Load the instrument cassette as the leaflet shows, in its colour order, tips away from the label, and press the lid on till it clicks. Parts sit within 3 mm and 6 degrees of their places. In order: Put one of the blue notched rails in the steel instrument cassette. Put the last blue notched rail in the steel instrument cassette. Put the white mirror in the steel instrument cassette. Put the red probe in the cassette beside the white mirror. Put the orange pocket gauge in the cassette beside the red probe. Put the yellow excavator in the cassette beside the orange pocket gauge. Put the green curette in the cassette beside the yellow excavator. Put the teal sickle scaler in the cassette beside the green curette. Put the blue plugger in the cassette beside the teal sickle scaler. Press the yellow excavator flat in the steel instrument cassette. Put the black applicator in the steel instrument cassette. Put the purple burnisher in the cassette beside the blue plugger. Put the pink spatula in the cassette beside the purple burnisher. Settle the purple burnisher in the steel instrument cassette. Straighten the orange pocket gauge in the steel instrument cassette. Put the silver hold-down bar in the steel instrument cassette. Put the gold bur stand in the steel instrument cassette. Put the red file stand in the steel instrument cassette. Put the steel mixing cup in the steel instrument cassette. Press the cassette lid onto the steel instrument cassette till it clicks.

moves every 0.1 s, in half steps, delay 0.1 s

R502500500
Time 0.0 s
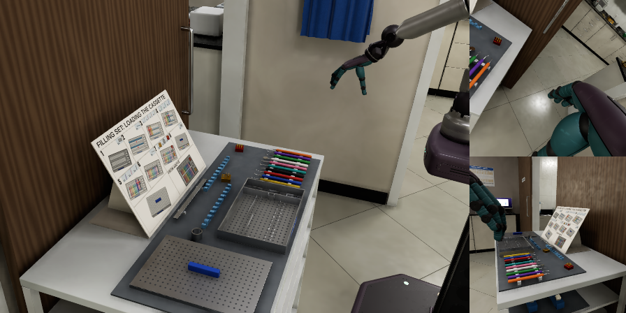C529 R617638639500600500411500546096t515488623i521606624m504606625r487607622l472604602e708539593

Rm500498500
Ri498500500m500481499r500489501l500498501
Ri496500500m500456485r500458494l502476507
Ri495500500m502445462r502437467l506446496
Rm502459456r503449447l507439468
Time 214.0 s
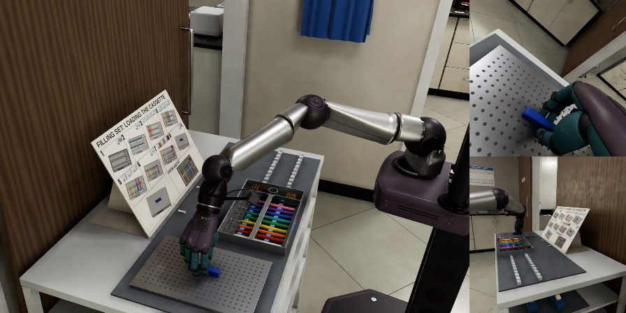C529 R495690455500600500468500405014t515532624i524561626m506561626r491540566l479540560e565622541

Rt500504500i500501500
hold
Rt500504500
Rt501508497i499494498m500496498r499500499l500500499
Rt502518493i498489496m500491496r500500497l500500497
R502494500t503526488i498485494m499487494
R502474502i498486495m499488495r500500497
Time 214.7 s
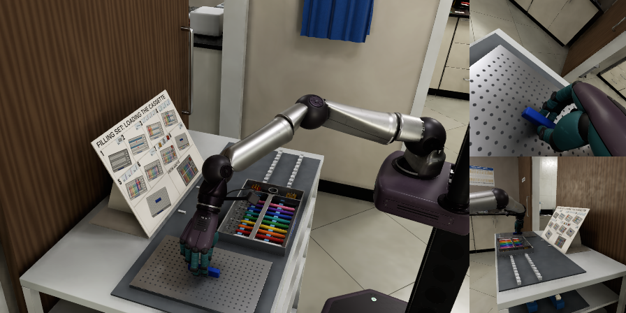C529 R495690455500600500468500405009t516537624i524561625m506561624r490540564l479540558e565622542

R502452502r500500497l501500498
R508426509500506500500l501501498
R516416520500514500500t502524489r500500497l500501498
R527434536500526500500r500500497l500500498e522428547
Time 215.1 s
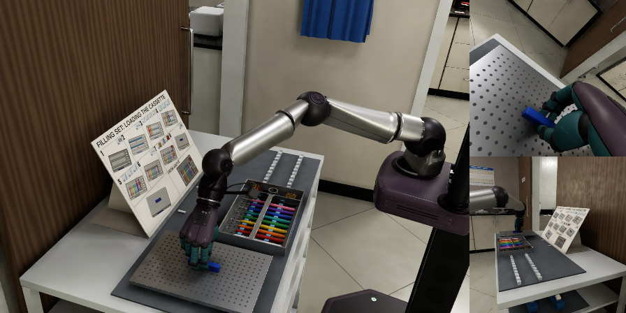C529 R495683456500600500466500406008t515537623i524560625m506561624r490540561l479540555e566615543

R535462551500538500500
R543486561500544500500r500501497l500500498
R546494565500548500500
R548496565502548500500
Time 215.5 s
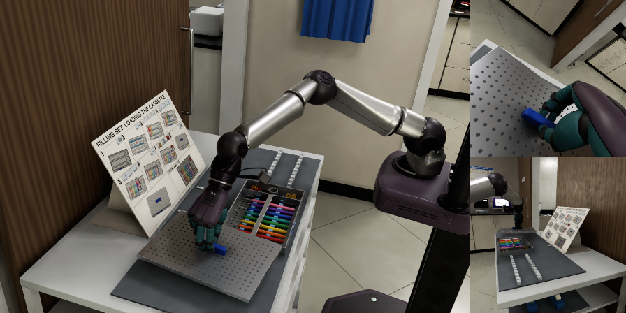C529 R501676464500600500447500415008t515537623i524560625m506561625r491541558l479540553e573600553

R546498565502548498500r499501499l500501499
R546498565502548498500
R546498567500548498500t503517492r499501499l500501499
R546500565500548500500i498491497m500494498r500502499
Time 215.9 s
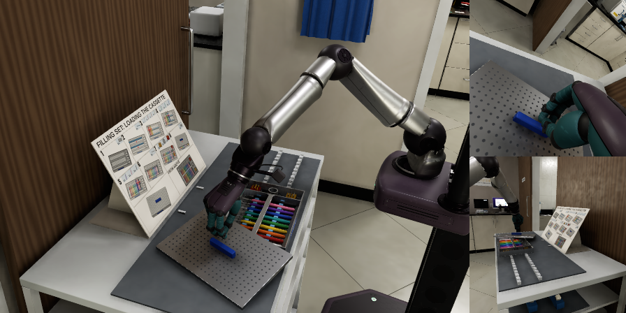C529 R508676475501600500425501434000t515549619i523555623m505554622r490542556l478541552e584583552

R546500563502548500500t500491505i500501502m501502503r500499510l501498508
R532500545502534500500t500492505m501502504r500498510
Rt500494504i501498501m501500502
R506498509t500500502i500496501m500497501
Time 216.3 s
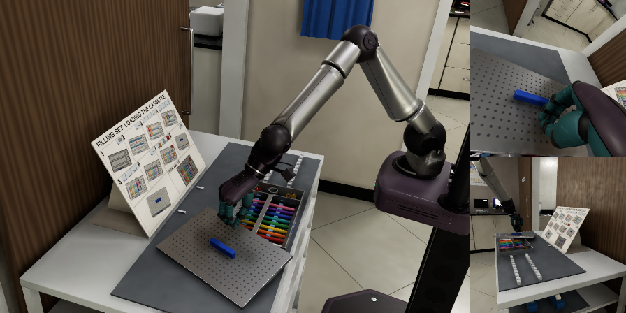C529 R514677485501600500411501454000t515542623i523556625m506556625r490540565l479539559e593572544

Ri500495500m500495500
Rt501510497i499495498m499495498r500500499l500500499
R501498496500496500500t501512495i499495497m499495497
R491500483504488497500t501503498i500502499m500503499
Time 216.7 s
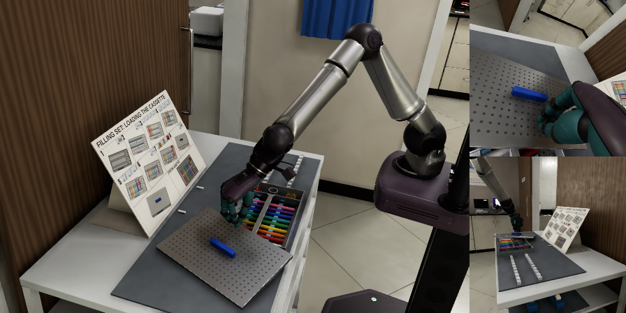C529 R515677485501600501411501455000t515544624i524552625m506552625r490540565l479539559e593572545

R480502469505478493500t500487500i501511500m500511500r500500501l500500501
R472502458508470490500t500481501i501513501m500512501
R467502453508464488500t500482501i500514500m500514501
R467500449508462488500
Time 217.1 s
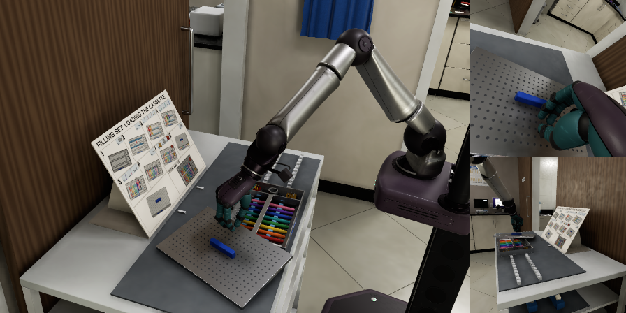C529 R511677480505600505417507444017t515531624i525563626m506563625r490540566l478539560e585581548

R469504451508462488500
R476514457507468491500
R485522470505478493500
R493518483502488498500
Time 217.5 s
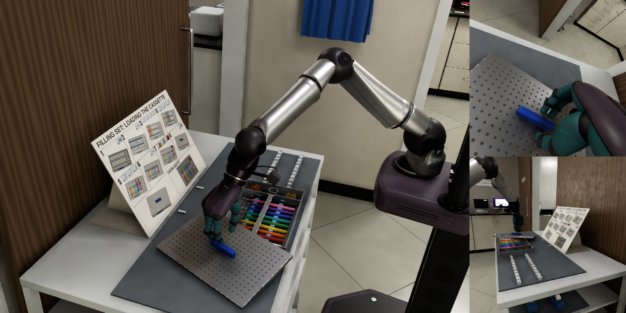C529 R506679472510599511432515429029t515525624i524569625m506569625r490540566l478539560e576593547

hold
hold
R502498502500500500500
hold
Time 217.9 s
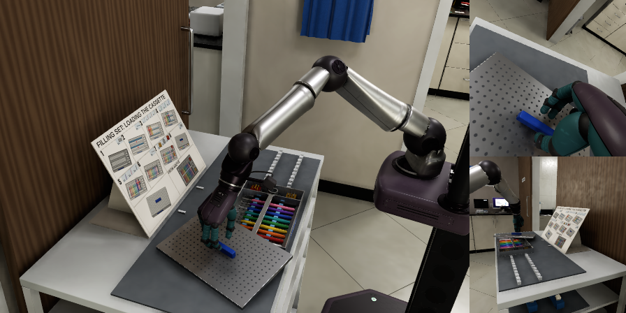C529 R505681471510599512434516426030t515525624i524569625m506569625r490540566l478539560e575595546

hold
R502510500
R504522501
R504530501
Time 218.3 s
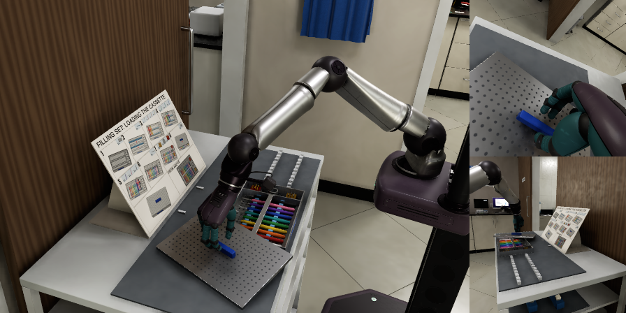C529 R505682471511599512434516426030t515525624i524569625m506569625r490540566l478539560e574596546

R507526503
R505516503
hold
R502502502
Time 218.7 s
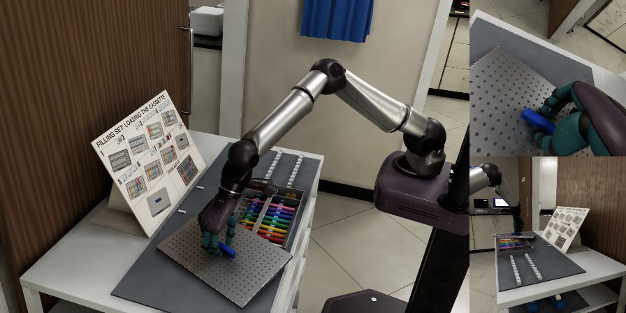C529 R505686471511599512434516426030t515525624i524569625m506569625r490540566l478539560e574597546

hold
R504498501500498500500
hold
hold
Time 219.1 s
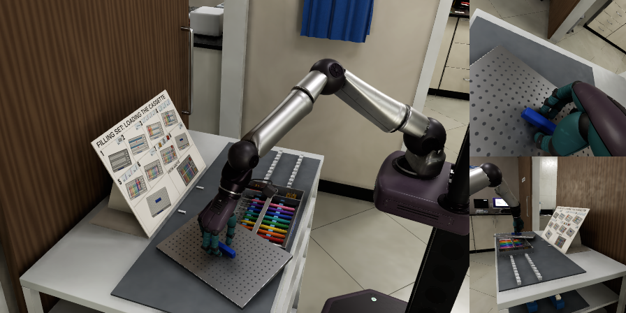C529 R505686471511599512435516426030t515525624i524569625m506569625r490540566l478539560e574597546

R502498500
Rt500505500i500496500m500495500
hold
Rt499505500m500495500
Rt499504500i500496500m500495500
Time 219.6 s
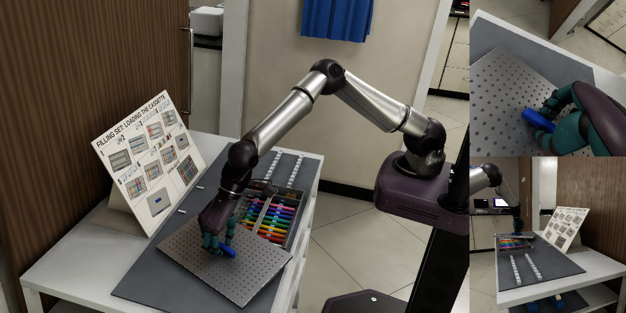C529 R505686471511599512435516426021t515529624i524565625m506565625r490540566l478539560e573597546

Rt500504500i500496500m500495500
Rt500504500i500496500m500495500
Rt500504500i500496500m500495500
Rt500504500i500496501m500499500
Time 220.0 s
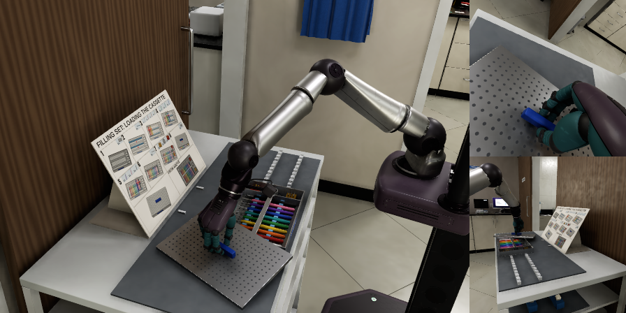C529 R505686471511599512435516426012t515533625i524561625m506560626r490540566l478539560e573597546

Rt500499500i500496500m500500499
Rt500506498i499498499m500495498
Rt502517494i498494497m500490496r500500498l501500498
Rt503527489i497489495m499486494r500500497
R502490502498500502500t503528488i498487495m499486493l501500497
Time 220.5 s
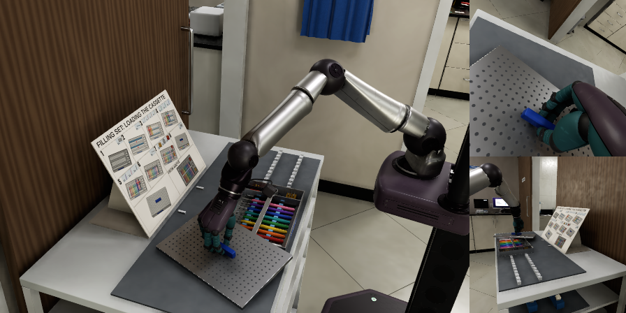C529 R505686471511599512435516426009t515535624i524559625m506559626r490540565l479539559e573597546

R500478500497500505500m499485493r500500497
R497462494491500508500r500500497l501500498
R494452489486500513500l500500498
R492450487484500513500r500500497l500500498
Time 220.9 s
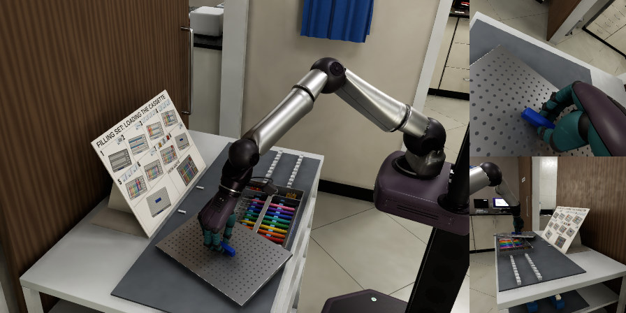C529 R505683470508599509435512425008t515536624i524559625m507559626r490540561l479539556e575595548

R490456488484500513500
R494470489488500510500r500501497l500501498
R497482494e499502508
Re499504504
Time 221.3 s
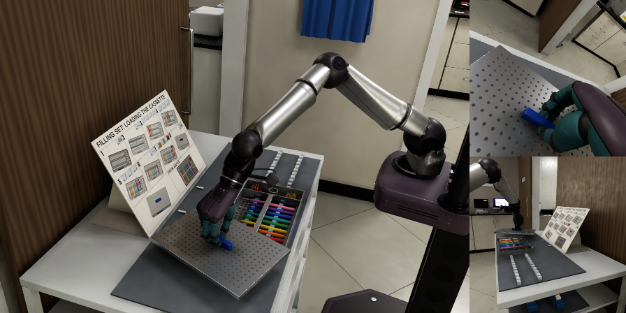C529 R503677468501600501434501425008t515536624i524559625m507559626r490540558l479540553e576593550

R502494500r500501498l500501498
hold
hold
R513496516500512500500r500502499l500501499
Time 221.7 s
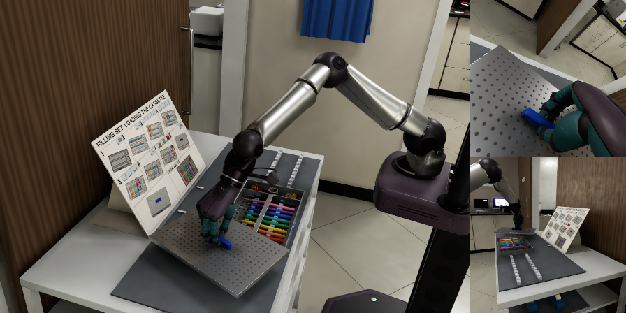C529 R502677467500600500434500425008t515536624i524559625m507559626r490541556l478541551e576594550

R526496534500524500500
R540496552502538502500
R546496563502544502500
R546496567502546502500
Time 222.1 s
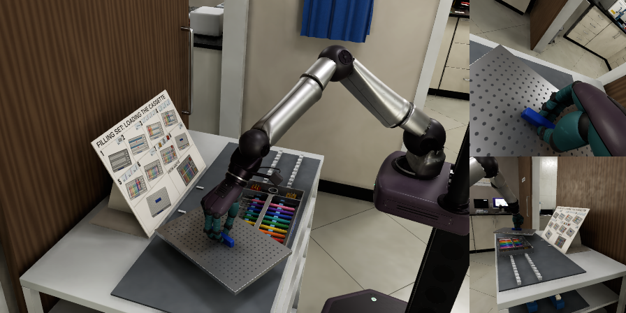C529 R506677473500600501424500435008t515536624i524559625m507559626r490543556l478542551e584582548

R547496571502546500500
R547496569502548500500
R549494569502548500500
R549494569502548500500
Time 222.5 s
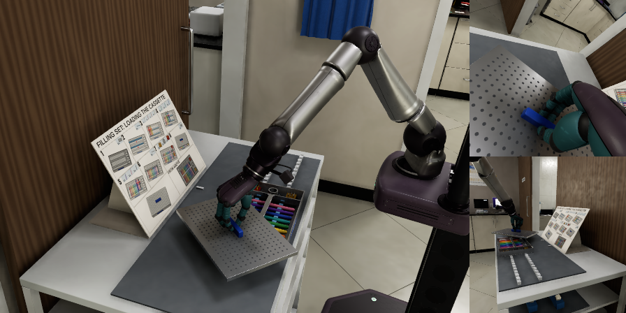C529 R514677485500600501409501459008t515536624i524559625m507559626r490543556l478542551e596570538

R549494569502548500500
R547496569502548500500e559466445
R547496569502548502500e557472452
R547496569502548502500e552478459
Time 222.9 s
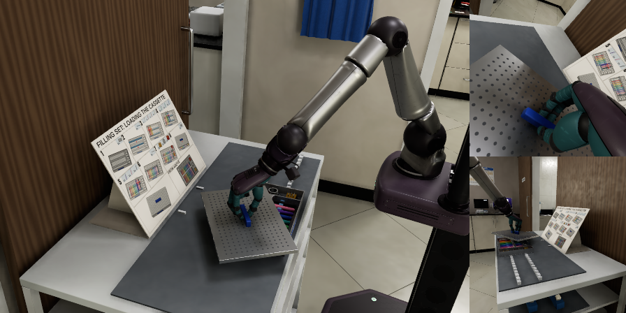C529 R522677497501600502401501486008t515536624i524559625m507559626r490543556l478542551e608563529

R549496569502548502500e548482463
R548496567502548500500e542486470
R546498567502546500500e535488478
R541508558502540500500e521496478
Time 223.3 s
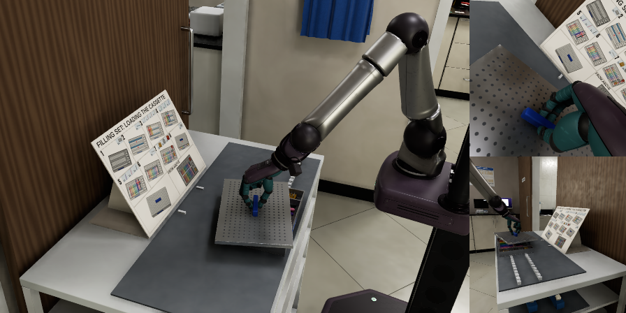C529 R529677508501600502401500514008t515536624i524559625m507559626r490543556l478542551e616560523

R532518545502532500500e508502478
R521516527
hold
hold
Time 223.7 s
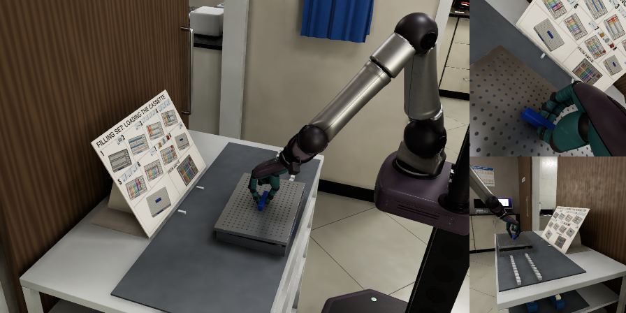C529 R534679515501600503405500531008t515536624i524559625m507559626r490543556l478542551e617560521

R504498501
hold
hold
R502504500
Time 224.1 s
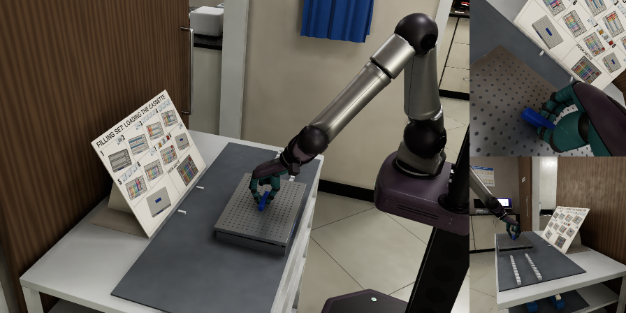C529 R534680516502600503405501531008t515536624i524559625m507559626r490543556l478542551e617560521

R502508500
R502514500
R502512502
R505508503
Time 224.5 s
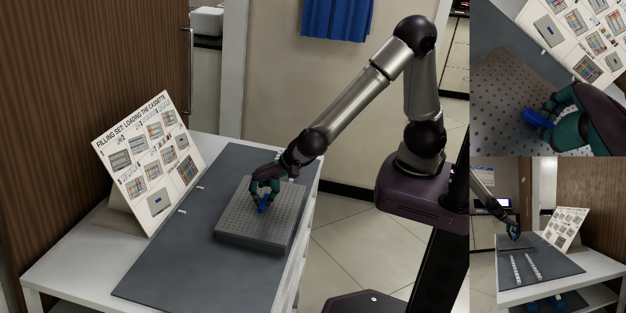C529 R534682515502600503405501531008t515536624i524559625m507559626r490543556l478542551e615561519

R509504503
R511500504
hold
R507498505500500502500
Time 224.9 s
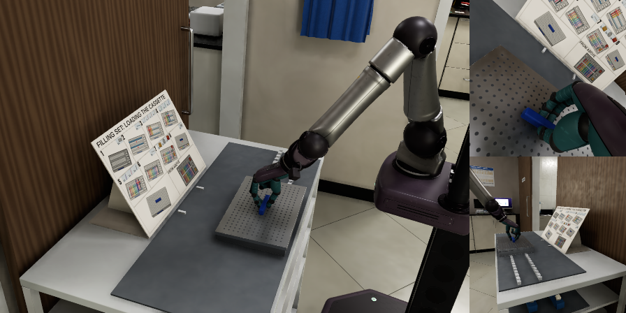C529 R535683516502600503405501531008t515536624i524559625m507559626r490543556l478542551e616561518

R505500503501500504500
R504502501499500504500
R504502499499500504500
hold
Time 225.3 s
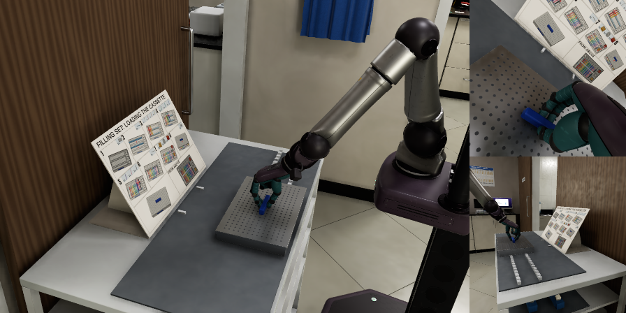C529 R535684516500600503405499531008t515536624i524559625m507559626r490543556l478542551e616562515

hold
hold
R502496500t504526489
hold
